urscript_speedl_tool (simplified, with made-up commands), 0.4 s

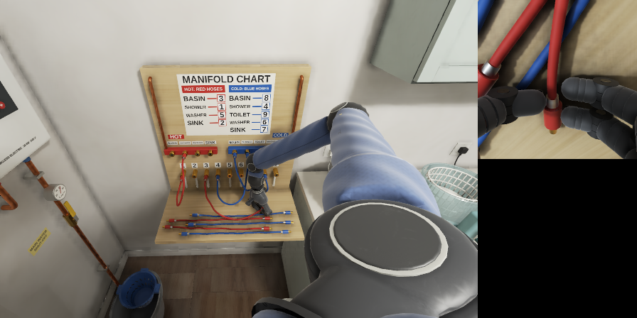R 121 962 808, 16 98 13, -61 0 79, 13, tips 0 -22 158, 15 13 159, -15 15 160. Base. Head -48 37. Camera 967, 0 60 80, 100 0 0

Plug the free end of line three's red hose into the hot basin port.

speedl(in_tool([0.000, 0.000, 0.000, 0.00, 0.00, 0.00]), a=5)
rq_move(235)
set_thumb([0.000, 0.000, 0.000])
set_index([0.000, -0.012, 0.002])
set_middle([0.000, 0.000, 0.000])
set_base([0.000, 0.000, 0.000])
set_head([0.00, 0.00])
